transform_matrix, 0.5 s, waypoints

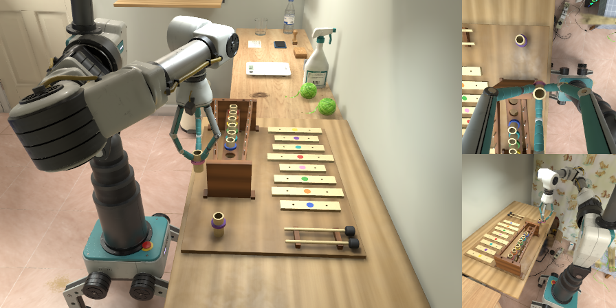R 330 -230 176, 0 0 -100, -88 48 0, 20, tips 0 -15 199, 15 9 199, -15 8 199. Base. Camera 433 -977 699, -2 82 -57, 100 3 0
matrix: -0.482 -0.876 0.003 0.330 -0.876 0.482 0.000 -0.230 -0.002 -0.003 -1.000 0.176; gripper: 0.020; thumb: 0.000 -0.015 0.199; index: 0.015 0.009 0.199; middle: -0.015 0.008 0.199
base: 0.000 0.000 0.000

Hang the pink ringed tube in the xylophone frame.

matrix: -0.476 -0.879 -0.008 0.405 -0.879 0.476 0.008 -0.169 -0.003 0.011 -1.000 0.181; gripper: 0.005; thumb: 0.000 -0.003 0.195; index: -0.001 -0.001 0.193; middle: 0.002 -0.001 0.193
